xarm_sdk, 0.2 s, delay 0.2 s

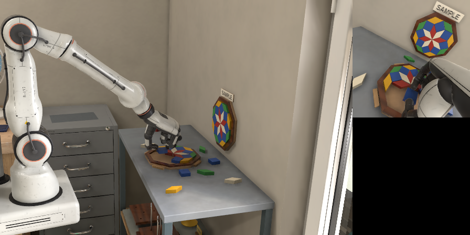R 540 66 45, 2 21 -98, 100 -9 0, 15, tips 24 41 155, 24 91 157, 9 64 89, -15 61 79, -31 60 72. Base. Camera -21 -1311 618, 39 87 -28, 92 -40 3
arm.set_servo_cartesian([540.1, 65.6, 44.6, 179.9, -12.0, 84.6])
arm.set_gripper_position(96)
arm.move_thumb(24.0, 41.1, 154.8)
arm.move_index(24.5, 91.3, 156.7)
arm.move_middle(9.0, 64.2, 88.8)
arm.move_ring(-14.6, 61.1, 79.2)
arm.move_little(-31.2, 59.6, 71.9)
base.move(0.0, 0.0, 0.0)

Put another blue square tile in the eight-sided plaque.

arm.set_servo_cartesian([547.2, 112.6, 38.4, 179.8, -12.5, 82.3])
arm.set_gripper_position(0)
arm.move_thumb(24.3, 47.1, 152.7)
arm.move_index(25.4, 85.4, 154.5)
arm.move_middle(9.0, 63.4, 89.4)
arm.move_ring(-15.0, 61.7, 78.8)
arm.move_little(-30.5, 59.5, 71.9)
base.move(0.0, -0.1, 0.0)
